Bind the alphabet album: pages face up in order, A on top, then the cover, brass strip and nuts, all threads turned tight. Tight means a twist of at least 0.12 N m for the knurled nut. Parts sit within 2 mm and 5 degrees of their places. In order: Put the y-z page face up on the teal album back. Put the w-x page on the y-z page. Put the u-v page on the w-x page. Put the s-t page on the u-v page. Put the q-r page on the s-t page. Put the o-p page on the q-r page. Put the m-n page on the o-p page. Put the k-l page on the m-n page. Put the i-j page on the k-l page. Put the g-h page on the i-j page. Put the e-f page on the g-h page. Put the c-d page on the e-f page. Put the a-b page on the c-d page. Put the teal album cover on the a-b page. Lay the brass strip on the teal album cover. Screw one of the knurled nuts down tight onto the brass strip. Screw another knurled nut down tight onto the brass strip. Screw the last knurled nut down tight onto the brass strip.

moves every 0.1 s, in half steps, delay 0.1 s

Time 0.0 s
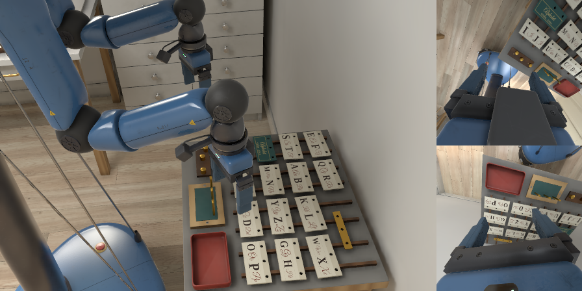C542 R500672406500600500454500589094e425639423 L479672498500600500546500411094e402631514

hold
B502500498
B508502493
B516504487
B523505481
B528505476
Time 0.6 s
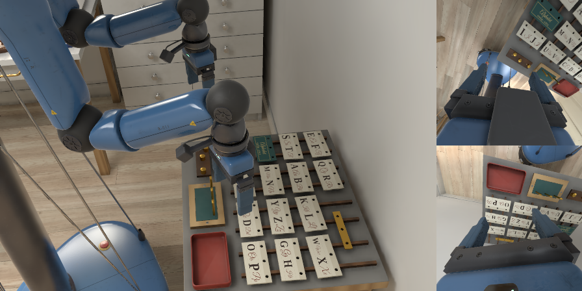C542 R501672404501600500457500590094e429639425 L484672498500600500543500410094e409631516

B531506472
B533507471
B532507472
B529506474
B524505478
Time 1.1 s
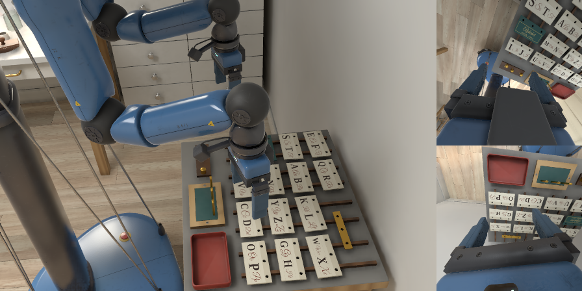C542 R510673402500600500467500594094e438639429 L502673497500600500533500406094e428630523

B519503483
B512502489
hold
hold
hold
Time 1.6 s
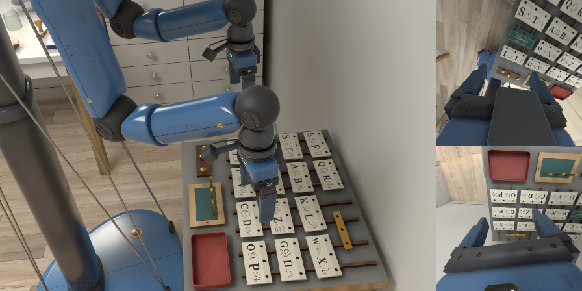C542 R512673400500600500471500596094e441639430 L508673495500600500529500404094e434630524

hold
hold
hold
hold
hold
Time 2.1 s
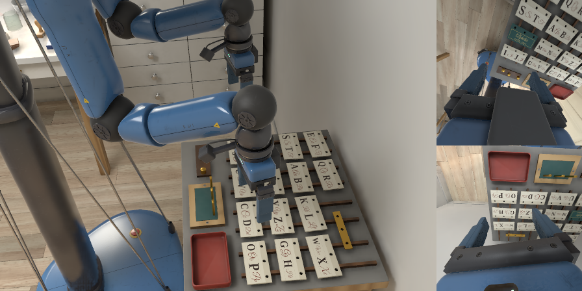C542 R512673400500600500470500596094e441639430 L507672495500600500529500404094e434631524

hold
hold
R501502504500482500472 L487502512
R505506509500462500500 L474508528
R509512516500456500500 L456510551
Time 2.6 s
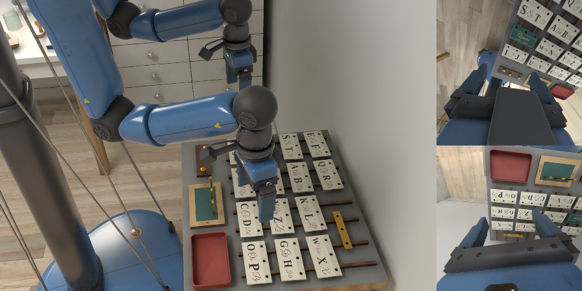C542 R512673401500600500458500591094e441639430 L504673498500600500529500404094e431632526

R513518524500456500500 L436508571
R516524531500456500500 L418508590
R520526536500456500500 L404508604
R526520545500458500500 L394508613
R530514552500458500500 L387504621
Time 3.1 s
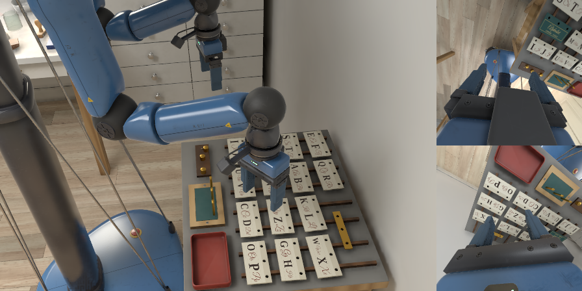C542 R517679410500600500424500565066e443639432 L481675523500600500529499404094e406640537

R532514551500456500500 L388502623
R531518548502456499500 L388502623
R526520543502458499500 L393502618
R522520537499458498500 L401500609
R518516530499456498500 L412500596
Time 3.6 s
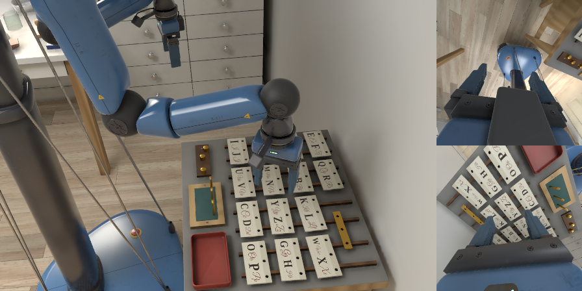C542 R525684423500600500404500529066e447638433 L452675555501600499529499404094e378639534

R516512523502456499500 L426500580
R510508516502458499500 L449502557
R507506511500460500500 L469502537
R503502503500474500500 L485500521
hold
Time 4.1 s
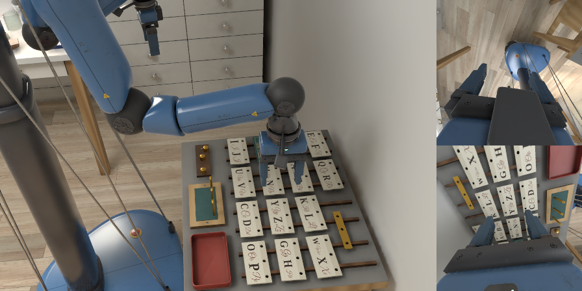C542 R528686427500600500400500493066e449638434 L439675569500600500529500404094e376637525

hold
R498500501
hold
hold
R500504500 L500504500
R500514500e500514500 L500516500e500514500
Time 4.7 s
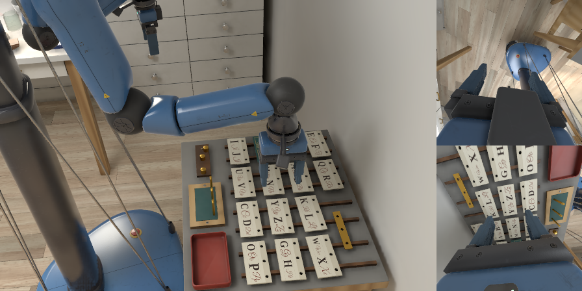C542 R528687427500600500400500493066e448638434 L439676569500600500529500404094e376637525

R500530500e500532500 L500530500e500532500
R500542500e500542500 L500542500e500542500
R500550500e498542501 L500550500e498542499
R500550500e498542501 L500550500e498540499
R500542500e500540500 L500542500e499540498
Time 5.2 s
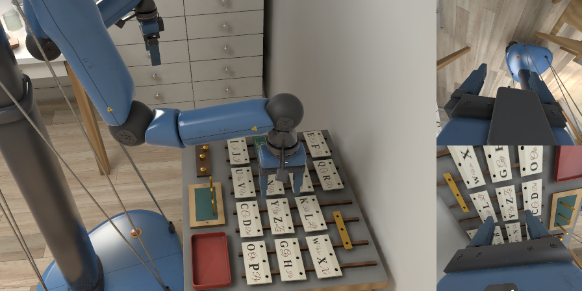C542 R527699427500600500400500493066e448648434 L439688569500600500529500404094e375647525

R500538500e500540500 L500538500e500540500
R500538500e500540500 L500538500e500540500
R500538500e500540500 L500538500e500540500
R500538500e500540500 L500538500e500540500
R500530500e500540500 L500530500e502542501
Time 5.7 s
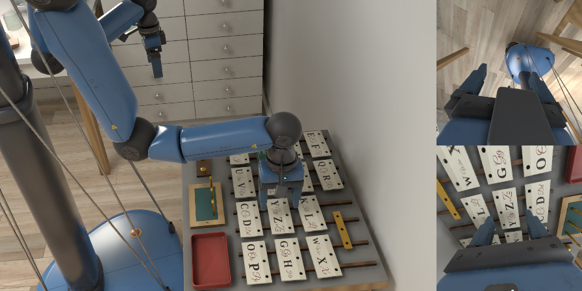C542 R527709427500600500400500493066e448659434 L439699569500600500529500404094e375658525

R500516500e502532499 L500516500e502532501
hold
hold
hold
L498502501
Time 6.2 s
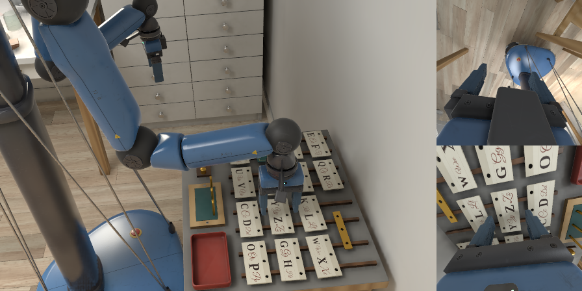C542 R528711427500600500400500493066e448663434 L439701569500600500529500404094e376662525

hold
R502510501500502500500
R505524503500504500500
R505528503
R502524501
R500516500
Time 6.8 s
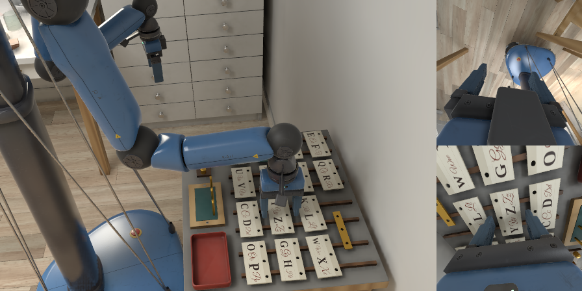C542 R528716427500600500400500495066e449663434 L439701569500600500529500404094e376662525

R500510500
R500504500
hold
R500500500500500500485
hold
hold
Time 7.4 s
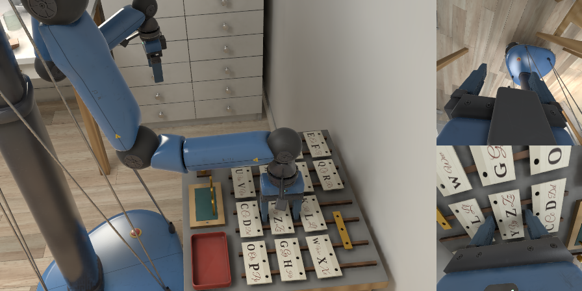C542 R528718427500600500400500495066e449663434 L439701569500600500529500404094e376662525

hold
hold
hold
R500496500
R498486501
R494472502
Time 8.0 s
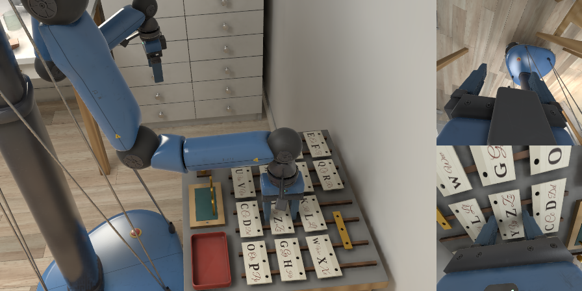C542 R528718427500600500400500495053e449663434 L439701569500600500529500404094e376662525

R479456506
R461444510
R434450516498498501500
R414462521
R405474523
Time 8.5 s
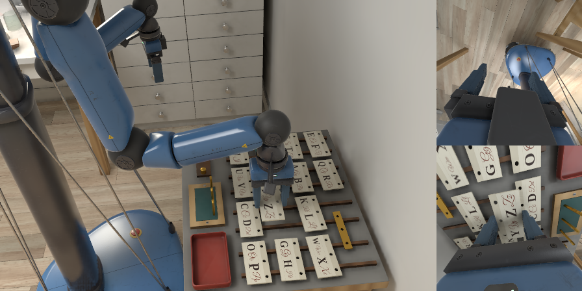C542 R517705430500600499400500494053e437665435 L439701569500600500529500404094e376662525

R401484524
R399492525501498502500
R405496523
R418498520
R434500516
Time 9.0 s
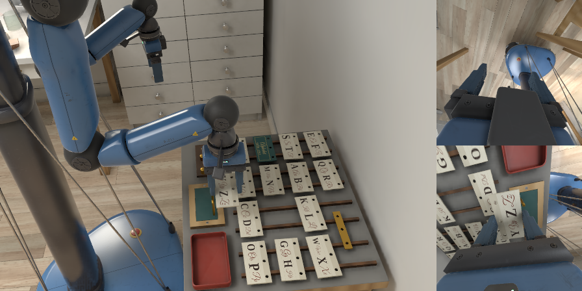C542 R491702437500600499400500493053e412664436 L439701569500600500529500404094e376662525

R455504510
R475506507502498499500
R488504503
R496502501501500502500
hold
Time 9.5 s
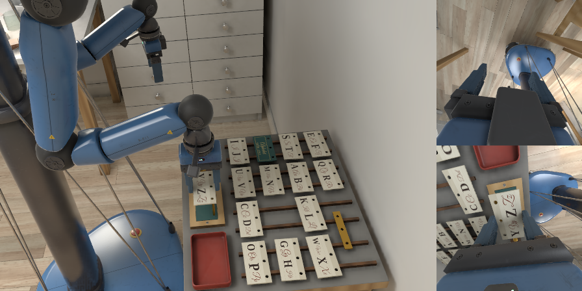C542 R482703439500600500400500493053e405663435 L439701569500600500529500404094e376662525

hold
R501502502
R502504506
R501506504
R500508500
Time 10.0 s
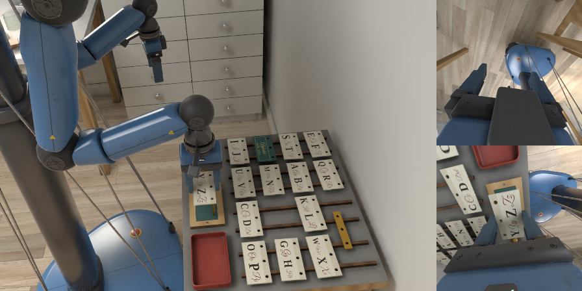C542 R483703440500600500400500493053e405663434 L439701569500600500529500404094e376662525

R500512500
R500514500
R500516500
R500518500
R500524500
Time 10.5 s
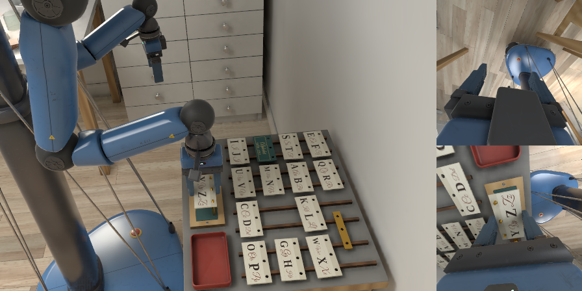C542 R483707439500600500400500493053e404662434 L439701569500600500529500404094e376662525

R500530500
R500534500
R498534501500500500512
R498526501
R500516500
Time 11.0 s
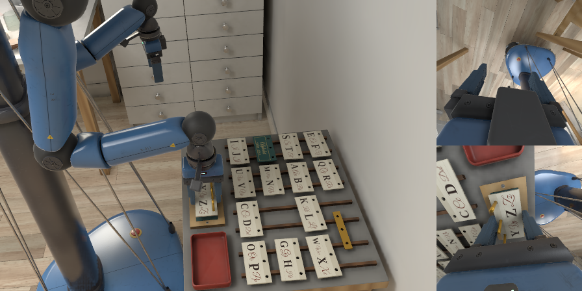C542 R482716440499600500400499493053e403662434 L439701569500600500529500404094e376662525

R500508500
hold
R500500500
hold
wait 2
R500486500
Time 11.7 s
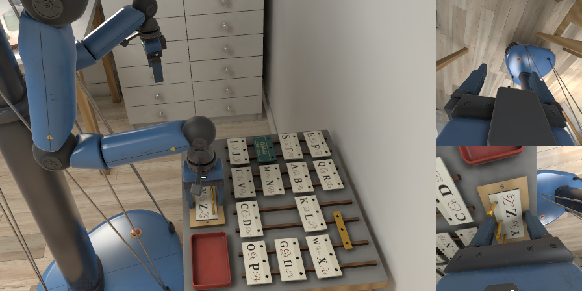C542 R483718440500600500400500493065e403662434 L439701569500600500529500404094e376662525

R501470498
R511448493
R525436485
R550444470
R573460456
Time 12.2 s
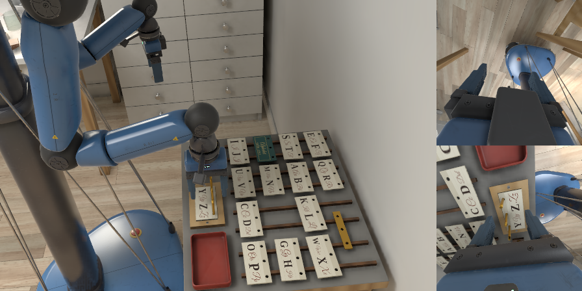C542 R488705436500600500400500493065e411664436 L439701569500600500529500404094e376662525

R586480448
R589494445
R588500443
R588500443
R589500445
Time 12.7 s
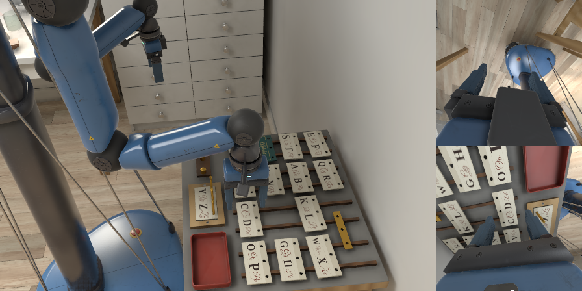C542 R512702421499600500400499493065e437665434 L439701569500600500529500404094e376662525

R589502445
R589506445
R589508445
R589512445
R584518449
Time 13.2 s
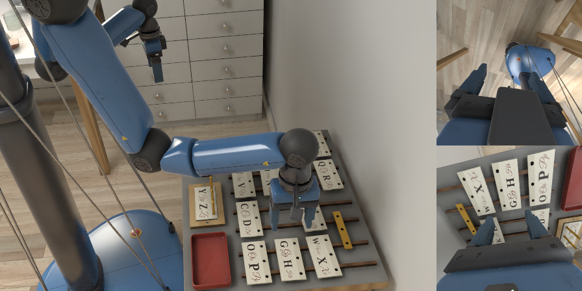C542 R537704406499600500400499493065e461659427 L439701569500600500529500404094e376662525

R571524456
R555528467
R534528481
R516524491
R504514499
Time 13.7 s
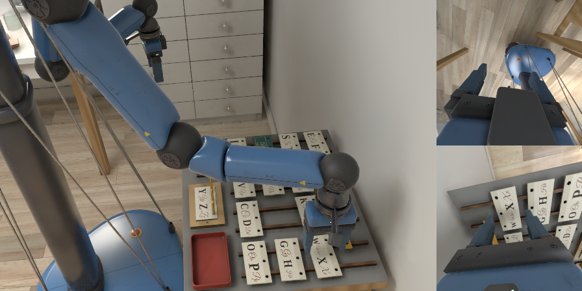C542 R550711398499600500400499493065e474652421 L439701569500600500529500404094e376662525

R500504500
hold
hold
R500514500499496498500
R500526500500494500500
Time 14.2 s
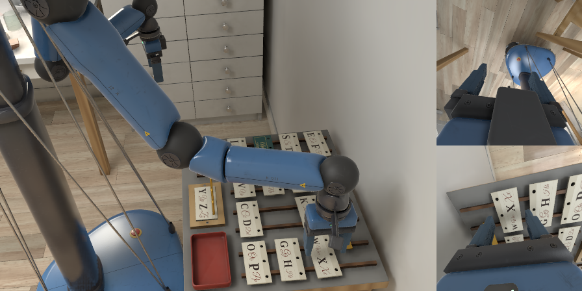C542 R550713397500600500400500491065e474652422 L439701569500600500529500404094e376662525

R498528501500496500500
R500520500
R499514502
R501506502
hold
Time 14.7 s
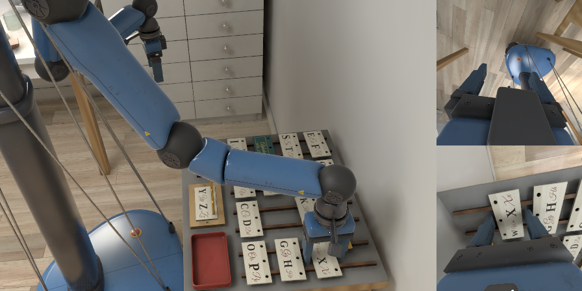C542 R550718398500600500401500490065e474652422 L439701569500600500529500404094e376662525

hold
R499498498500500500485
hold
R500500500
hold
hold
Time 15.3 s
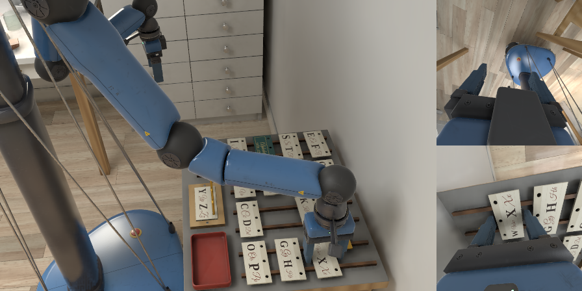C542 R550718398500600500401500490053e474652422 L439701569500600500529500404094e376662525

hold
R500496500
R500484500
R495470503
R477452514500502500500
R455442526
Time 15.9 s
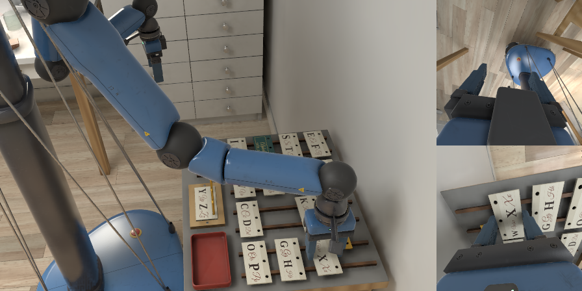C542 R549713398500600500401500490053e471653423 L439701569500600500529500404094e376662525

R430450541
R414462552
R405476556
R404486559
R404494559501502502500
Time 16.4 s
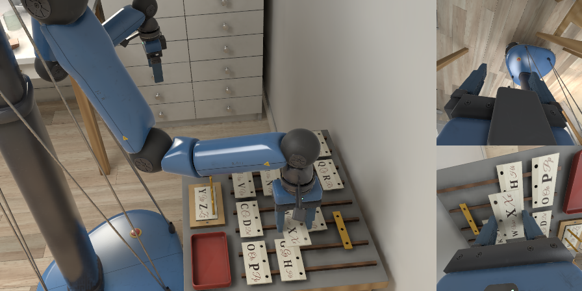C542 R528702411501600499400501491053e450663431 L439701569500600500529500404094e376662525

R404498559
R403500557
R401500557
R402502559
R406502558502502501500
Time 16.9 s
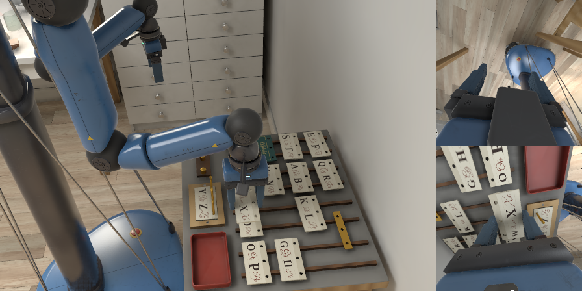C542 R502702427500600499400500491053e423665436 L439701569500600500529500404094e376662525

R416500549
R430500541
R450504530
R470506518500502500500
R488504507
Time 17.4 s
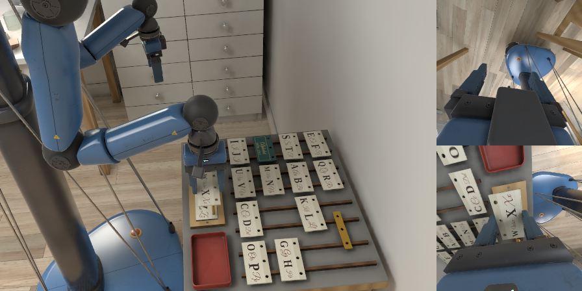C542 R483702438500600500400500492053e405663435 L439701569500600500529500404094e376662525

R497502503
hold
R500500500
hold
R501502502
R502504506
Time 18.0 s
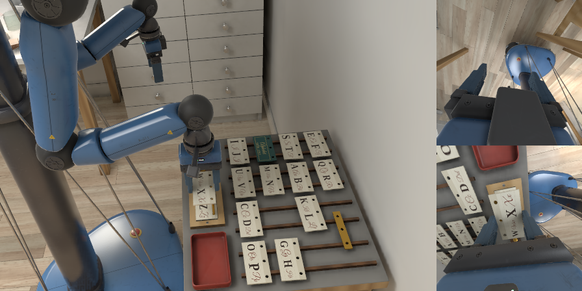C542 R482703439500600500400500493053e405663435 L439701569500600500529500404094e376662525

R502508506
R501510502
R500512500
R500514500
R500516500
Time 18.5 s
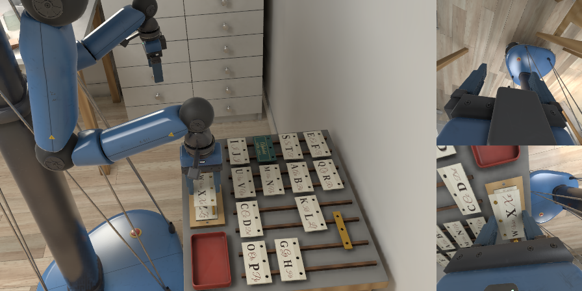C542 R483706440500600500400500493053e404662434 L439701569500600500529500404094e376662525

R499516498
R499522498
R500528500
R498532501
R498532501500498500512
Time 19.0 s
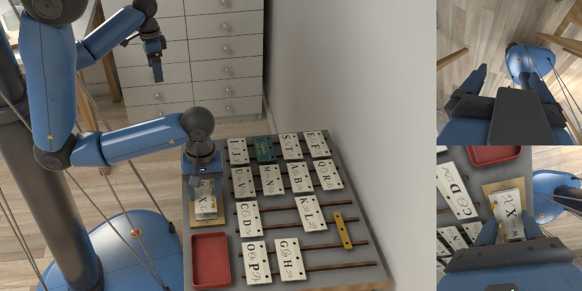C542 R482713439500600500400500493053e403662434 L439701569500600500529500404094e376662525

R500524500
R500514500500500500500
R500506500
hold
R500500500
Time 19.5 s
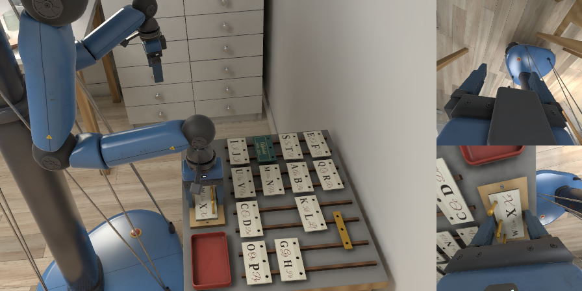C542 R482717439500600500400500492065e403662434 L439701569500600500529500404094e376662525

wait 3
R500486500
R502472501
R510452508
R523436517
R549444535
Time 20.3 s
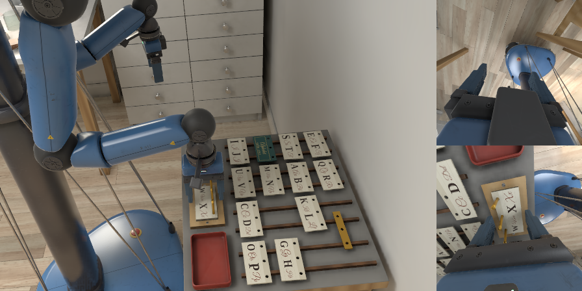C542 R484709441500600500400500493065e407663434 L439701569500600500529500404094e376662525

R571466549
R581488557
R579508557
R562528546
R541542530
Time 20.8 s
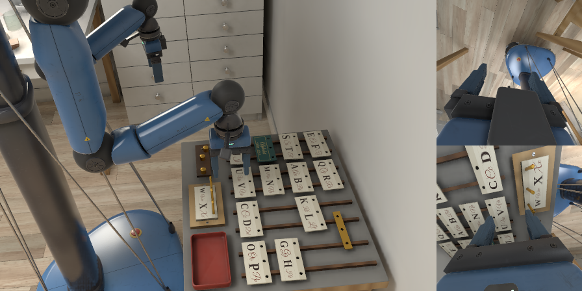C542 R503704454500600500400500493065e429666436 L439701569500600500529500404094e376662525

R520538513
R505528505
R500514500
hold
hold
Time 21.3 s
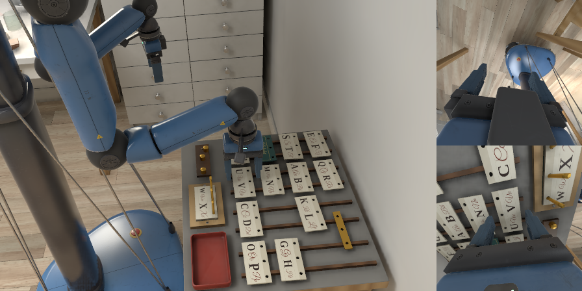C542 R507712457500600500400500493065e431665437 L439701569500600500529500404094e376662525

hold
R500514500
R498526501
R498526501
R500520500
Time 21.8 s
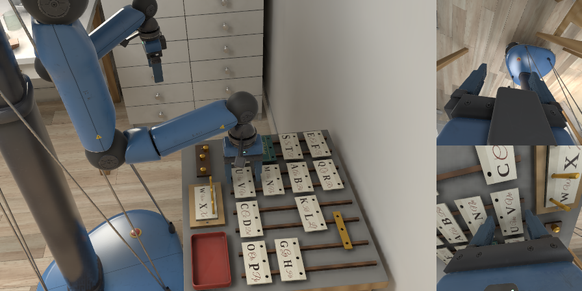C542 R507716457500600500400500493065e430665437 L439701569500600500529500404094e376662525

R500514500
R500506500
R500502500
R500500500500500500485
hold
hold
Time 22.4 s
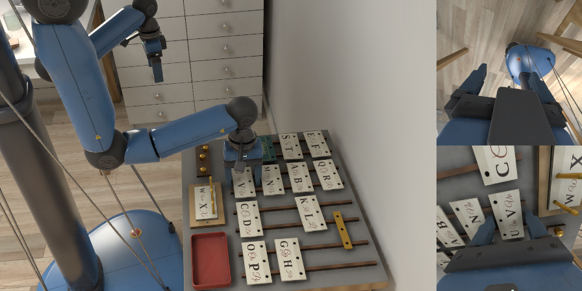C542 R507718457500600500400500493065e430665437 L439701569500600500529500404094e376662525

hold
hold
hold
R500498500
R500488500
R499474498
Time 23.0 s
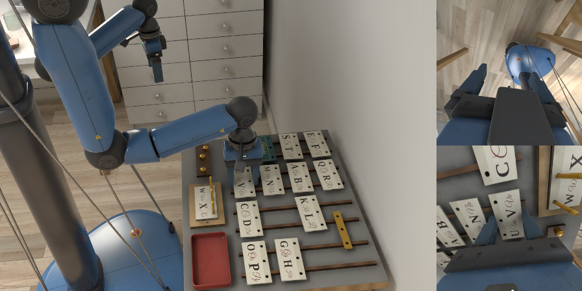C542 R507717457500600500400500493053e430665437 L439701569500600500529500404094e376662525

R493454496
R484440488
R461442471
R441452458
R428472449
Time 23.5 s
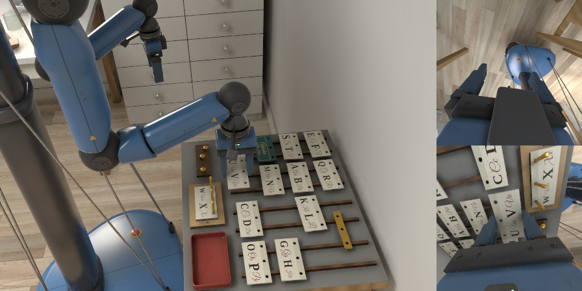C542 R499703451500600500400500492053e424665435 L439701569500600500529500404094e376662525

R425490445
R433498452
R446500461
R466502472
R479506485
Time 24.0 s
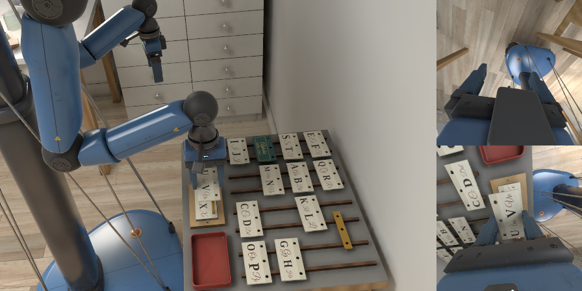C542 R483702440500600500400500492053e406663435 L439701569500600500529500404094e376662525

R490504494
hold
hold
R501502502
R501504504
R501508504
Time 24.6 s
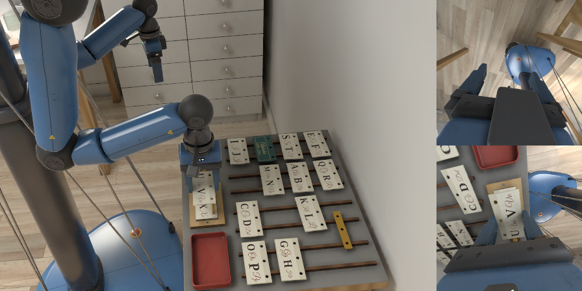C542 R482703439500600500400500492053e405663435 L439701569500600500529500404094e376662525

R502510501
R500512500
R500512500
R500516500
R500518500
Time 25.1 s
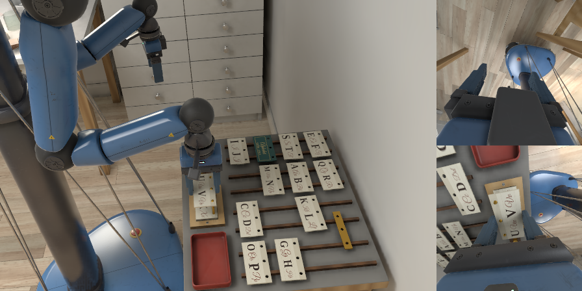C542 R482706439500600500400500493053e404662434 L439701569500600500529500404094e376662525

R500522500
R500526500
R498528501
R500528500500500500512
R500522500
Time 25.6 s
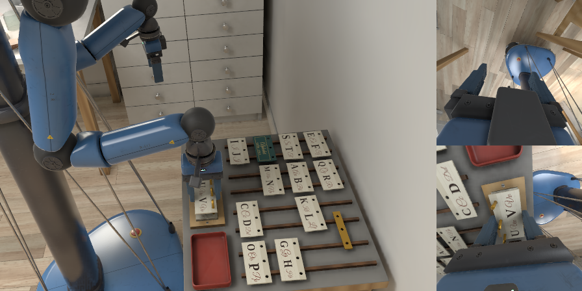C542 R482713440500600500400500492053e403662434 L439701569500600500529500404094e376662525

R500514500
R500506500
R500502500
hold
hold
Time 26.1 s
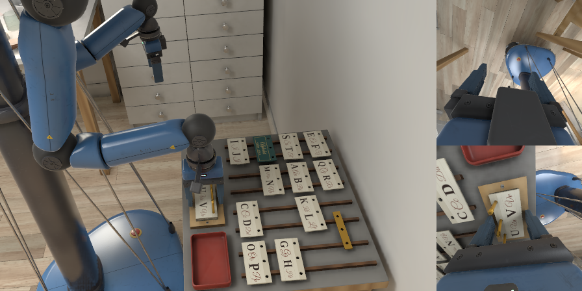C542 R482716440500600500400500492065e403662434 L439701569500600500529500404094e376662525

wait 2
R500486500
R501470502
R511452510
R527440522
R548450541
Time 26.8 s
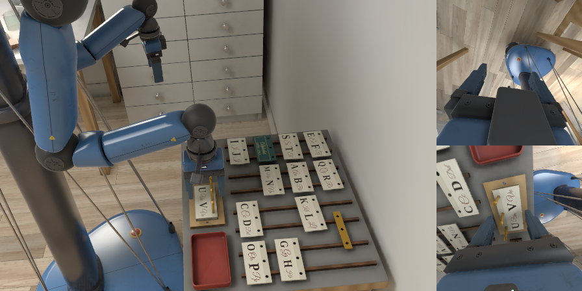C542 R485706442500600500400500493065e407663434 L439701569500600500529500404094e376662525

R567468557
R577486564
R580496568
R578500568
R578500568
